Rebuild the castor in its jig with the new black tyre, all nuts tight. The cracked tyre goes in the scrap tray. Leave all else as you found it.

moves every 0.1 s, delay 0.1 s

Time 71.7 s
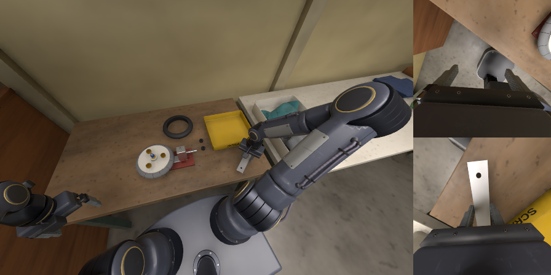C554 R554671341500600500415500552035e581547304 L393630265500600500573500568110e425535203

R500511500
R499505499
hold
R500500499
hold
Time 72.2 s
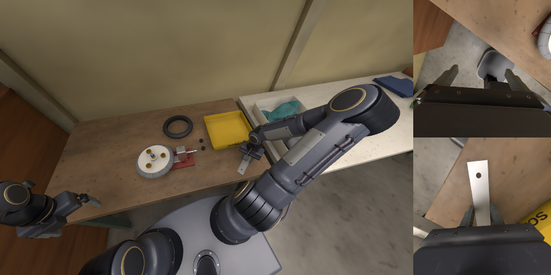C554 R555675341500600500415500552035e583551308 L394630265500600500573500568110e425535203

hold
R500500500500500500510
R500500500500500500509
hold
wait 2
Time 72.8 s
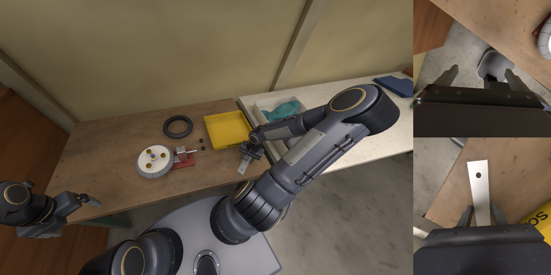C554 R555675341500600500415500552044e583551308 L394630265500600500573500568110e425535203

hold
R500495499
R499488499
R496478499
R489468498
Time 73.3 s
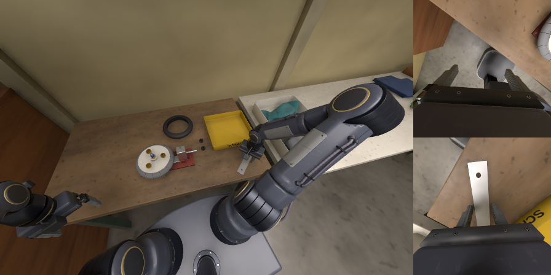C554 R554670341500600500415500552044e582548304 L393630265500600500573500568110e425535203

R476464498
R460465497500501500500
R449470497500502500500
R444477497500503500500e491500510
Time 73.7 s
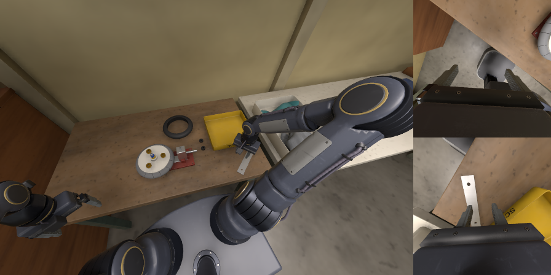C554 R542657341500600500415500553044e575542299 L394630265500600500573500568110e425535203

R440482497
R439486496499502501500
R439488496499503501500
R438489496
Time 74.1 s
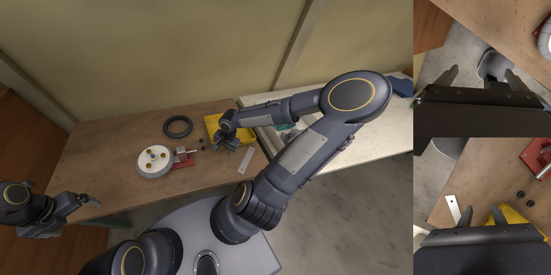C554 R514649339500600500418500557044e569544310 L394630265500600500573500568110e425535203

R438489497500502500500
R438489496500503500500
R439489496
R438489496501502501500
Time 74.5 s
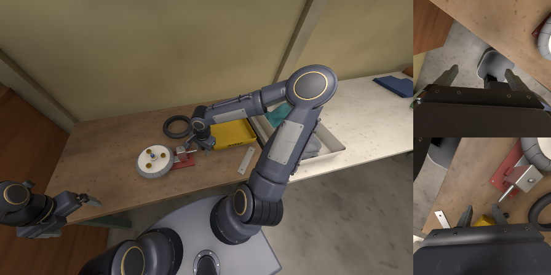C554 R487645338501600499419501559044e555549326 L394630265500600500573500568110e425535203

R439488496501502501500e455514525
R438488496500503501500
R438488496
R438489496500502500500
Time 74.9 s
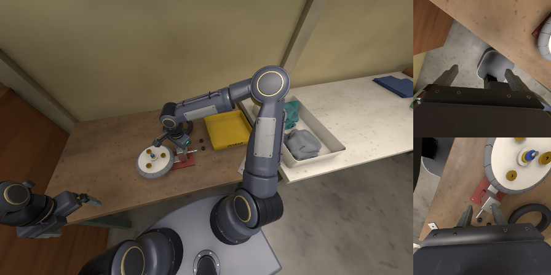C554 R461640336500600500422500562044e535555334 L394630265500600500573500568110e425535203

R440490495501502500500
R440493495501503501500
R451501497
R464510498500501501500
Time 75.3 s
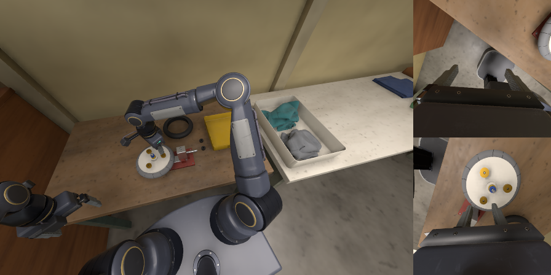C554 R439637335500600500424500565044e517559335 L394630265500600500573500568110e426535203

R479515499
R492515500e490512504
R500511500
hold
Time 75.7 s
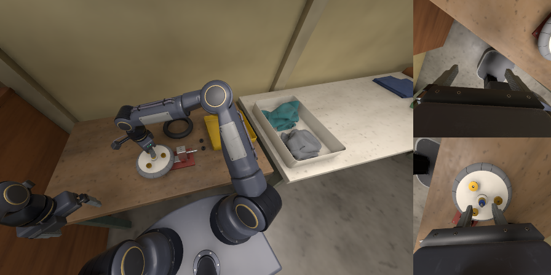C554 R431644334500600500424500565044e507565336 L394630265500600500573500568110e426535203

hold
hold
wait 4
R501505500500501500500
R500510500
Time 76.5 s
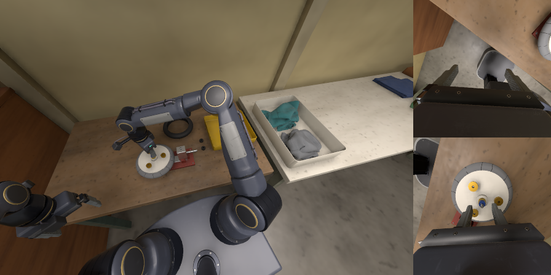C554 R431644335500600500424500565044e507565336 L394630265500600500573500568110e426535203

R501513499
R501513499
R501510499
R501507500
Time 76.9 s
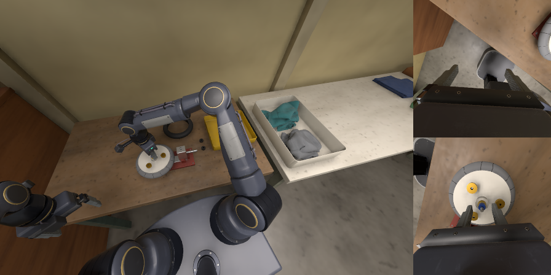C554 R431650335500600500424500566044e506568337 L394630265500600500573500568110e426535203

hold
hold
R501499499
hold
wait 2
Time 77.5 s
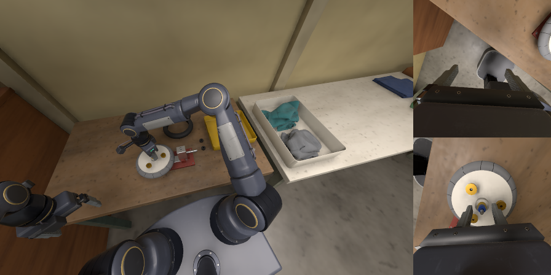C554 R431651335500600500424500566044e505568337 L394630265500600500573500568110e426535203

R501499500500500500460
R501499500500500500460
R501499499500500500460
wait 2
R501500500500500500468
hold
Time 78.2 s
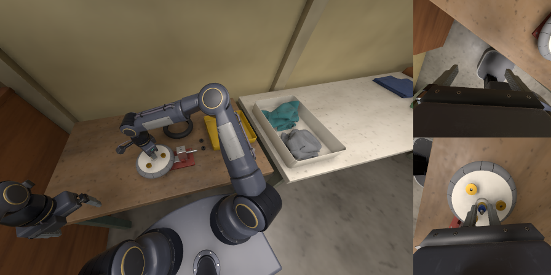C554 R431651335500600500424500566017e505568337 L394630265500600500573500568110e426535203

hold
R501496500
R501490500
R501482499
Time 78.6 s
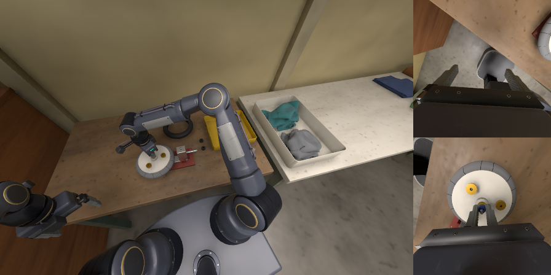C554 R431650335500600500424501566017e505568337 L394630265500600500573500568110e426535203

R501477499
R504476502
R508478506500502500500
R517485515500504500500
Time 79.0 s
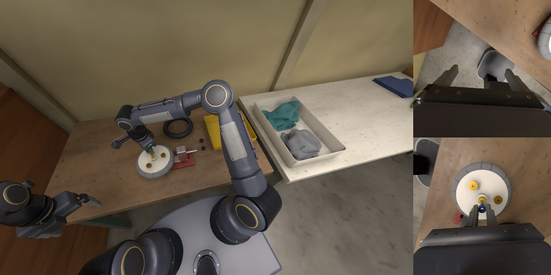C554 R432640336500600500425500566016e508563335 L394630265500600500573500568110e426535203

R528496525500507500500e526496508
R537507533500509500500e532500511
R543514538500511500500e534502511
R544518540500511500500e534503510
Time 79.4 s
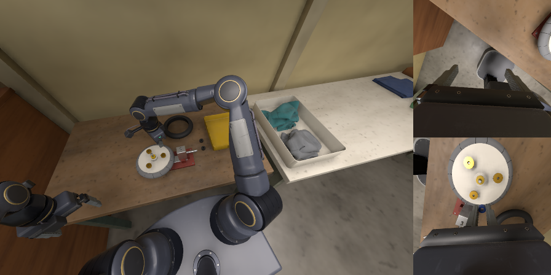C554 R446642349500600500434500575016e521563339 L394630265500600500573500568110e426535203

R545520540500511500500e532504509
R543519538500511500500e529505507
R545520540501512500500e529507507
R544520540501511500500
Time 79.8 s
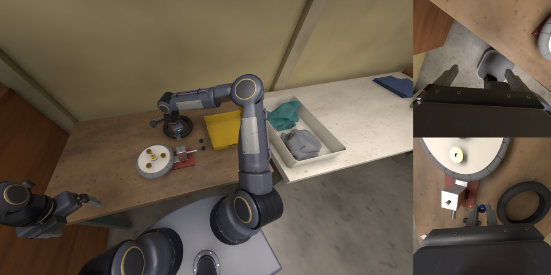C554 R464651366500600500447500585016e534565342 L394630265500600500573500568110e426535203

R543521539500511500500
R541525537500511500500
R539530535500510500500
R530532527501507500500
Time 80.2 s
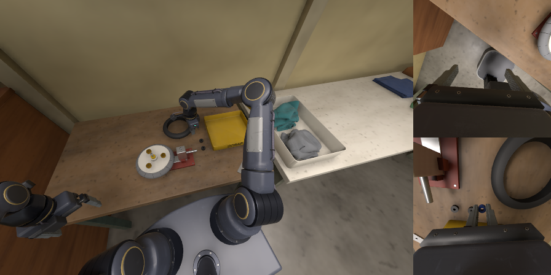C554 R481662382500600499461500592016e542570345 L394630265500600500573500568110e426535203

R520533517501505500500
R510527508
R504520502
R501512500
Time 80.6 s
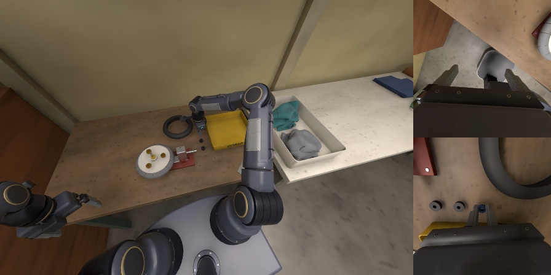C554 R487673387500600500465500594016e544576348 L394630264500600500573500568110e426535203

hold
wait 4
R500500499500500500517
hold
hold
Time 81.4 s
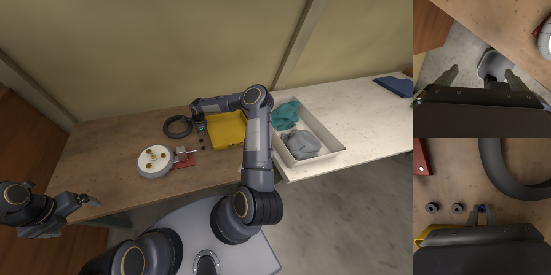C554 R487675387500600500465500594016e543577348 L394630265500600500573500568110e425535203

R500500499
hold
hold
R500494499e502501500
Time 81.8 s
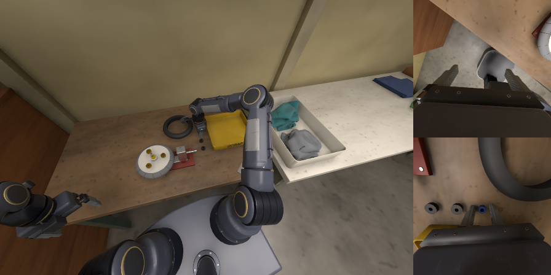C554 R487675387500600500465500594033e543577348 L394630264500600500573500568110e426535203

R500485499
R498475496500506500500
R491466490500517500500
R483464481500531500500
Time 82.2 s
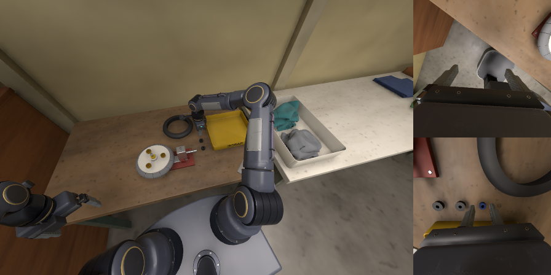C554 R485665385500600500476500597033e544572346 L394630264500600500573500568110e426535202

R476467473500545500500
R473475468500553500500
R471479466500557500500e477477485
R471483467500557500500e477481486
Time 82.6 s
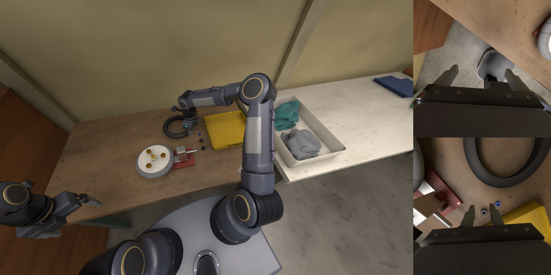C554 R474654373500600501546499589033e536560339 L394630265500600500573500568110e426535203

R472485467499556500500
R472487467499556500500
R472487466500557500500
R471486467500557500500
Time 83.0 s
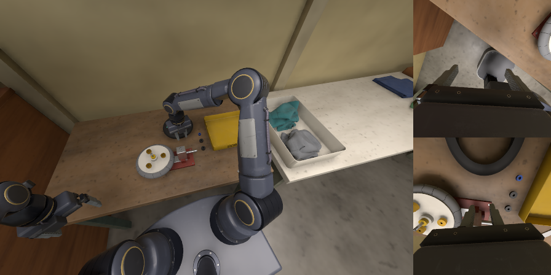C554 R463649361501600500593500536033e528554333 L394630265500600500573500568110e426535203

R471486467500556500500
R471488467500557500500e475489478
R472490467501557500500e475491478
R475497470501551500500
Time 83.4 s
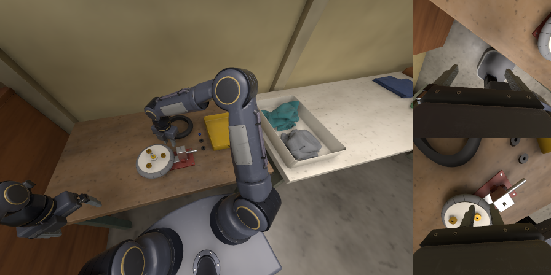C554 R450644345501600500585499447033e514547321 L394630265500600500573500568110e426535203

R478506474500544501500
R486513482500531501500
R494515492500515500500
R500511498
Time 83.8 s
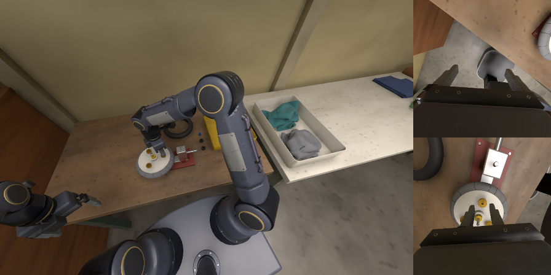C554 R443648338501600500552500415033e505547317 L394630265500600500573500568110e426535203

R501505500
hold
hold
hold
hold
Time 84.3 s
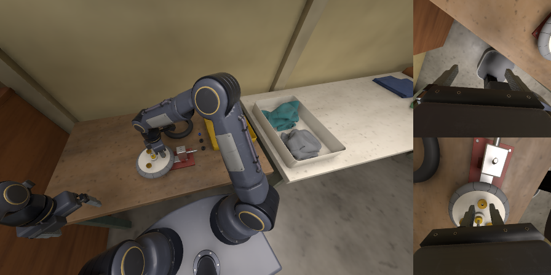C554 R443649338501600500552500415033e505548317 L394630265500600500573500568110e426535203

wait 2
R502504499500500501500
R502510499
R502513499
R502513500
R501510500
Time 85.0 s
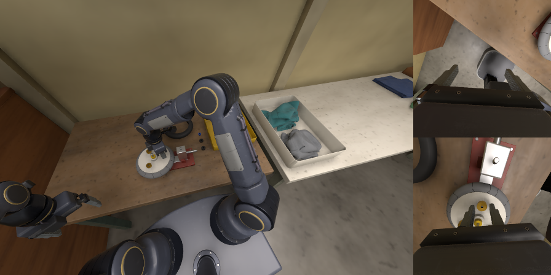C554 R443653337500600500552500415033e504549318 L394630265500600500573500568110e426535203

R501506499
R501503499
hold
hold
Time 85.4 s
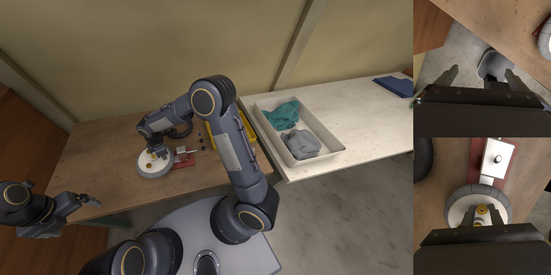C554 R443656337500600500552500415033e502550318 L394630265500600500573500568110e426535203

hold
hold
R501499499500500500467
hold
hold
R501499500
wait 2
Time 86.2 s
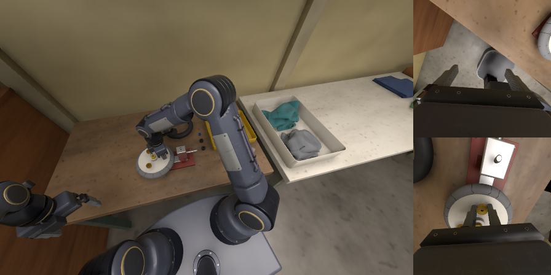C554 R443656337500600500552500415025e502550318 L394630265500600500573500568110e426535203

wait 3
R501499500500499500500
R501499500500495500500
R501499499500489500500
R501499499500475500500
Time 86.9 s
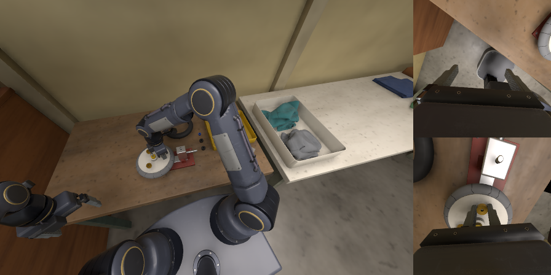C554 R443656338500600500555500416024e502550319 L394630265500600500573500568110e426535203

R501499499500458500500e509506514
R501499499500447500500
R501499499500444501500
R501499499500442501500
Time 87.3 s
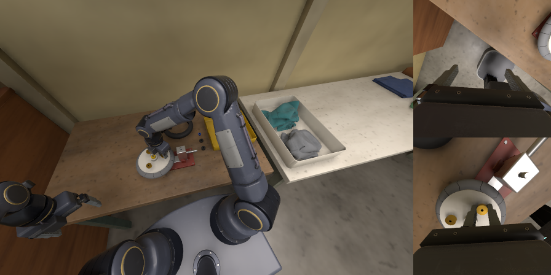C554 R443656338500600500594500466024e506553325 L394630265500600500573500568110e426535203

R501499499500443500500
R501499499500442500500e510512517
R501499499499443500500
R501499499499443500500
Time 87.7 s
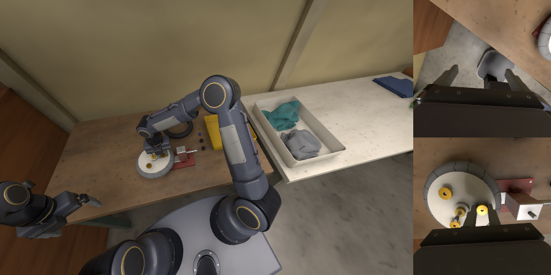C554 R443656337500600501593500538024e509556329 L394630265500600500573500568110e426535203

R501499499500442500500
R502499499500443500500
R502499499499443500500e509514514
R502499500499442500500
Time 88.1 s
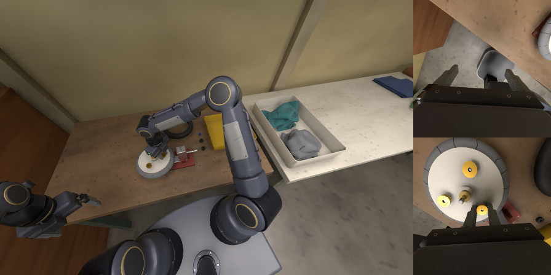C554 R443656337500600500535499594024e512561334 L394630265500600500573500568110e426535203

R501499500500443500500
R501499500500443500500
R501499499500443500500e506515512
R501499499500443500500
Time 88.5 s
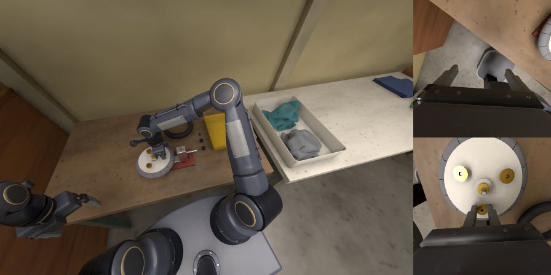C554 R443656337500600500453500588024e515566339 L394630265500600500573500568110e426535203

R502499499500443500500
R501499499500443500500
R501499499500442500500e504515509
R501499500500443500500
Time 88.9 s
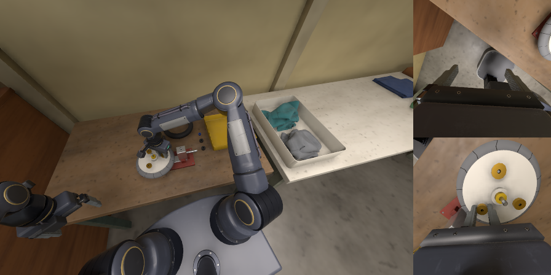C554 R443656337500600500403500524024e517572343 L394630265500600500573500568110e426535203

R501499500500443500500
R501499500500442500500
R501499499500442500500e503514507
R501499499500456500500
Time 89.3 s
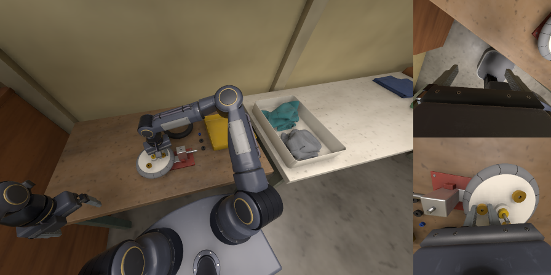C554 R443656337500600500417500444024e518577346 L394630265500600500573500568110e426535203

R501500499500476500500
hold
hold
hold
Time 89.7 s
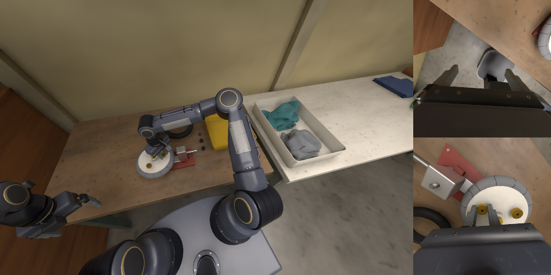C554 R443656337500600500446500416024e519580348 L394630265500600500573500568110e426535203

hold
R501499500500501500510
R501499500500503500509
R501499500500508500500
R501499499500516500500
R501499499500533500500
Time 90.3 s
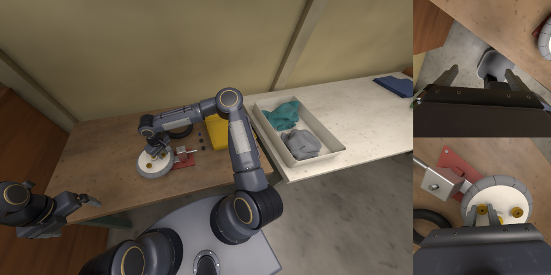C554 R443656338500600500439500420034e519579347 L394630265500600500573500568110e426535203

R501500499500549500500e497492496
R500500499501556500500
R501499500500557500500
R501499499500558500500e497488493
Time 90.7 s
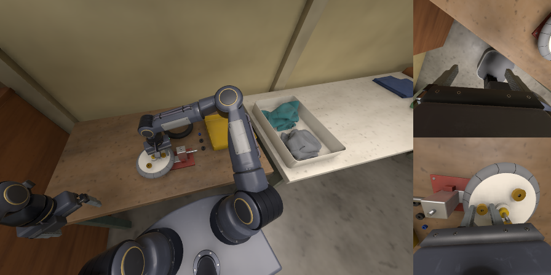C554 R443656337500600500403500478033e517574345 L394630265500600500573500568110e426535203

R501499500500557500500
R501499499500557500500
R501499499500558500500
R501499499500557500500e496489492
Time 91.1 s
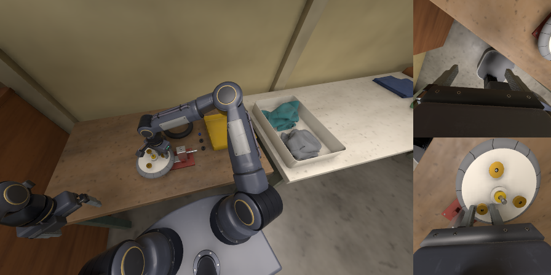C554 R443656337500600500419500558033e516568341 L394630265500600500573500568110e426535203

R501499500500556500500
R501499500500557500500
R501499500500558500500
R501499499500557500500e494489490
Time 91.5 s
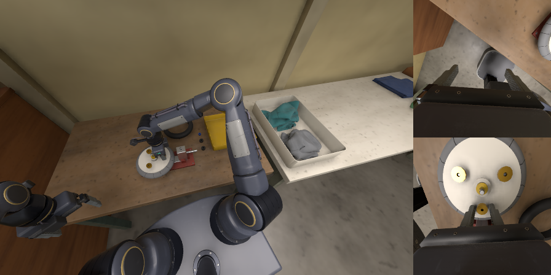C554 R443656337500600500488500599033e513563337 L394630265500600500573500568110e426535203

R501500499500557500500
R501500500500558500500
R501499499500558500500
R501499499500558500500e493490488
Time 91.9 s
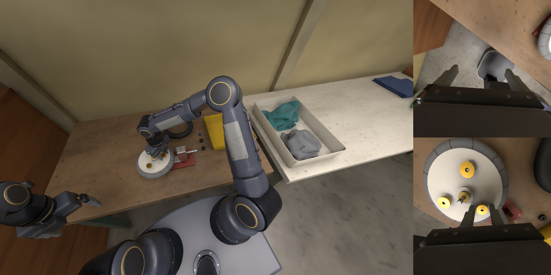C554 R443656337500600500566500575033e510558332 L394630265500600500573500568110e426535203

R501499499500556500500
R501499500500557500500
R501499500500558500500
R501499499500557500500e492491487
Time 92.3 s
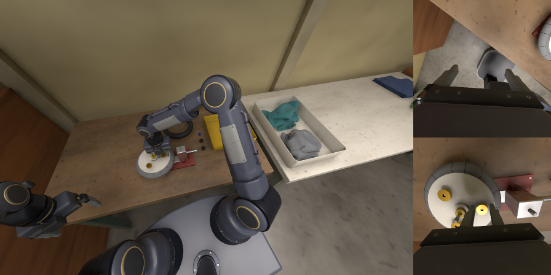C554 R443656337500600500599500511033e508555327 L394630265500600500573500568110e426535203

R501499500501557500500
R501499500501556500500
R501499499500554500500
R501499499500535501500
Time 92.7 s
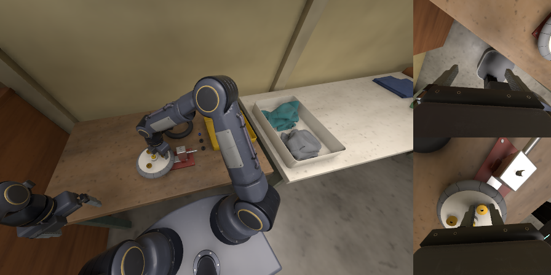C554 R443656338500600500576500434033e504551321 L394630265500600500573500568110e426535203

hold
R502500500500501500500
hold
hold
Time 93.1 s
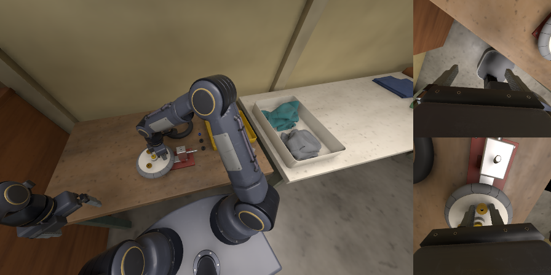C554 R443656338500600500552500415033e503550319 L394630265500600500573500568110e426535203

hold
R501499499500499500467
R501499499500497500500
R501499499500492500500
R501500500500484500500e504504507
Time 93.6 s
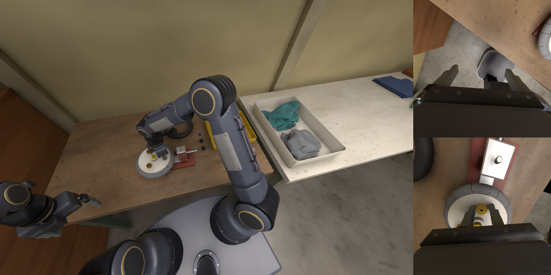C554 R443656337500600500557500418025e503550319 L394630265500600500573500568110e426535203

R501500500500468500500
R501500500500452500500
R501500500500443500500
R501500499500443500500e510510517
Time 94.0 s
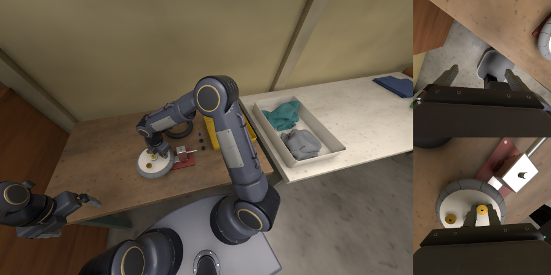C554 R443656337500600500590500456025e505552323 L394630265500600500573500568110e426535203

R501500499500442500500
R501500499500442501500
R501500499500443500500
R501500499500442500500
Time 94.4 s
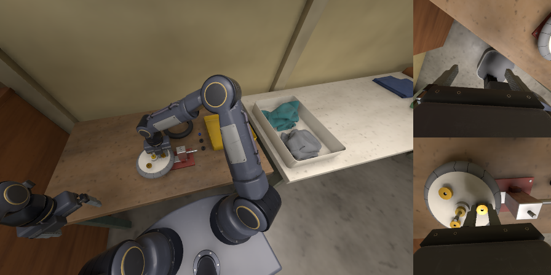C554 R443656337500600500588500547025e510557330 L394630265500600500573500568110e426535203

R501500499500443500500e509513515
R501500499500443500500
R501500499499442500500
R501500499500443500500
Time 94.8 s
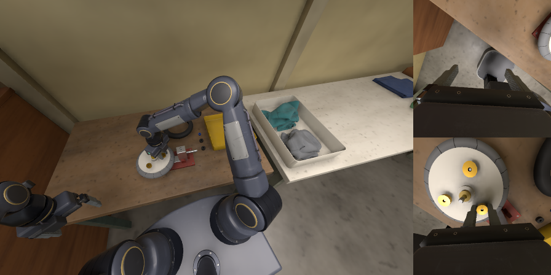C554 R443656337500600500525500597025e513562336 L394630265500600500573500568110e426535203

R502500499500442500500e507514513
R501500499500442500500
R501500500499443500500
R501500500500442500500
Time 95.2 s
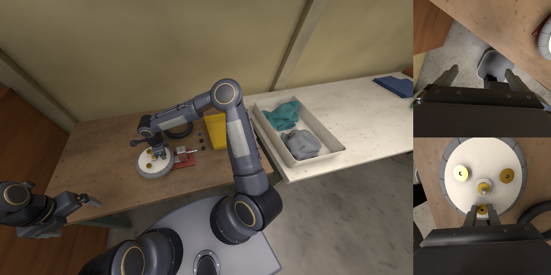C554 R443656337500600500445500583025e515567340 L394630265500600500573500568110e426535203

R501500499500442500500e505515510
R501500499500443500500
R501500499500442500500
R501500499500443500500e504514509
